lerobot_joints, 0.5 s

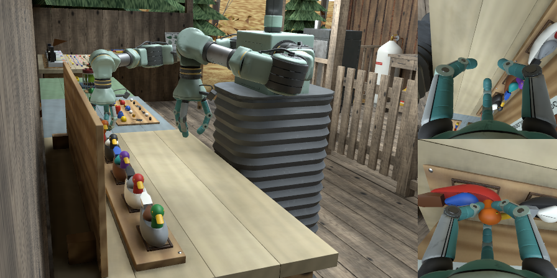R joints 84 22 -86 66 -130 108 119, 614 -157 85, -1 0 -100, 35 94 0, 15, tips 0 -14 145, 14 8 145, -13 8 145. L joints 90 57 -79 115 -129 125 66, 438 293 184, 0 0 -100, 62 78 0, 43, tips 0 30 147, 26 -15 146, -25 -14 146. Torso joints 402. Base. Camera 831 1421 507, -36 -89 -28, -93 36 4
{"right_j1.pos": 84.0, "right_j2.pos": 22.5, "right_j3.pos": -86.2, "right_j4.pos": 66.3, "right_j5.pos": -130.3, "right_j6.pos": 108.2, "right_j7.pos": 119.3, "right_grip.pos": 10, "right_thumb_x.pos": 0.0, "right_thumb_y.pos": -14.2, "right_thumb_z.pos": 144.9, "right_index_x.pos": 14.4, "right_index_y.pos": 8.3, "right_index_z.pos": 145.2, "right_middle_x.pos": -13.1, "right_middle_y.pos": 7.5, "right_middle_z.pos": 145.3, "left_j1.pos": 89.8, "left_j2.pos": 57.3, "left_j3.pos": -78.7, "left_j4.pos": 115.0, "left_j5.pos": -129.1, "left_j6.pos": 124.6, "left_j7.pos": 66.1, "left_grip.pos": 31, "left_thumb_x.pos": 0.0, "left_thumb_y.pos": 30.1, "left_thumb_z.pos": 146.7, "left_index_x.pos": 25.9, "left_index_y.pos": -14.8, "left_index_z.pos": 146.3, "left_middle_x.pos": -25.3, "left_middle_y.pos": -14.5, "left_middle_z.pos": 146.5, "t1.pos": 402.1, "forward.pos": 0.0, "left.pos": 0.0, "turn_left.pos": 0.0}

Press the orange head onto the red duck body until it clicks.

{"right_j1.pos": 84.2, "right_j2.pos": 22.4, "right_j3.pos": -86.2, "right_j4.pos": 66.2, "right_j5.pos": -130.2, "right_j6.pos": 108.4, "right_j7.pos": 119.2, "right_grip.pos": 8, "right_thumb_x.pos": 0.0, "right_thumb_y.pos": 7.8, "right_thumb_z.pos": 131.9, "right_index_x.pos": -13.6, "right_index_y.pos": -7.7, "right_index_z.pos": 124.2, "right_middle_x.pos": 15.8, "right_middle_y.pos": -8.4, "right_middle_z.pos": 123.4, "left_j1.pos": 89.7, "left_j2.pos": 57.3, "left_j3.pos": -78.6, "left_j4.pos": 115.2, "left_j5.pos": -129.1, "left_j6.pos": 124.5, "left_j7.pos": 66.2, "left_grip.pos": 31, "left_thumb_x.pos": 0.0, "left_thumb_y.pos": 30.4, "left_thumb_z.pos": 145.8, "left_index_x.pos": 26.0, "left_index_y.pos": -14.7, "left_index_z.pos": 146.2, "left_middle_x.pos": -25.4, "left_middle_y.pos": -14.8, "left_middle_z.pos": 146.1, "t1.pos": 402.3, "forward.pos": -0.1, "left.pos": -0.1, "turn_left.pos": 0.0}
